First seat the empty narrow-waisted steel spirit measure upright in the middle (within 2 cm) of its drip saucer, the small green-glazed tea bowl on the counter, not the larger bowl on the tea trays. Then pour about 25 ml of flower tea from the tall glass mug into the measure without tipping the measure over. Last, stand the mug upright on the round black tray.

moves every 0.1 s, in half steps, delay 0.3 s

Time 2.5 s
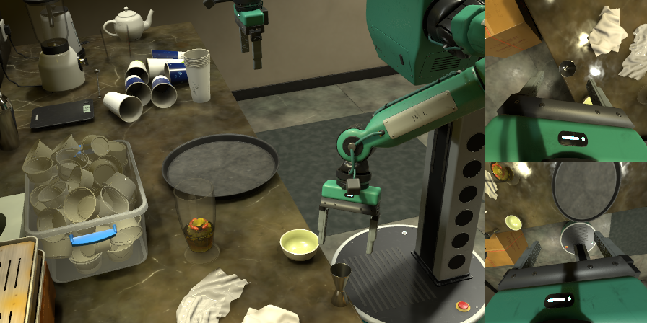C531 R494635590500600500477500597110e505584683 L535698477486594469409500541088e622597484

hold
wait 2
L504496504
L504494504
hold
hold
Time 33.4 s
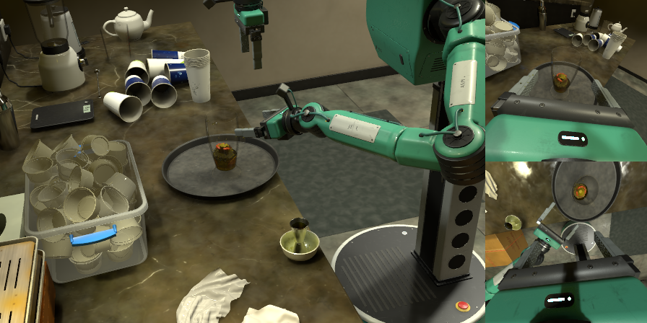C531 R493636590500600500477500597110e505584683 L491681591426531560563500577110e595651491

hold
hold
hold
hold
hold
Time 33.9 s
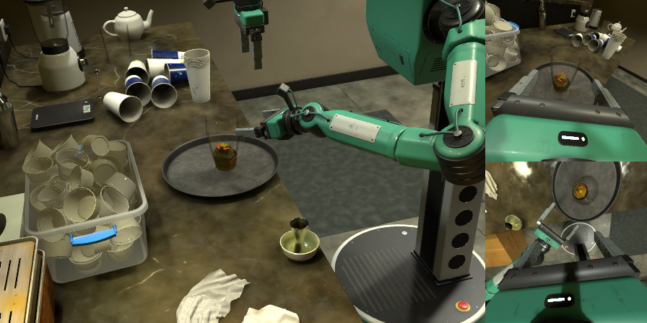C531 R494635590500600500477500597110e505584683 L491681591426531560563500577110e595651491

hold
hold
hold
hold
hold
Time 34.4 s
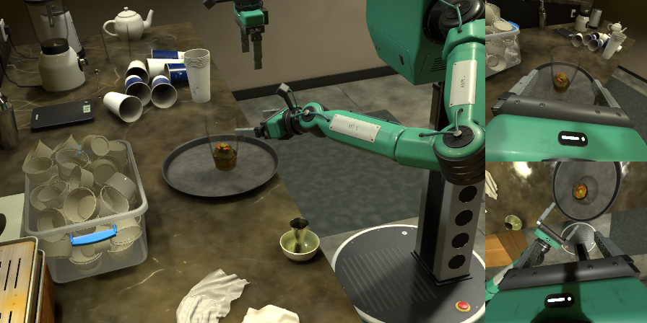C531 R494635590500600500477500597110e505584683 L491681591426531560563500577110e595651491

hold
hold
hold
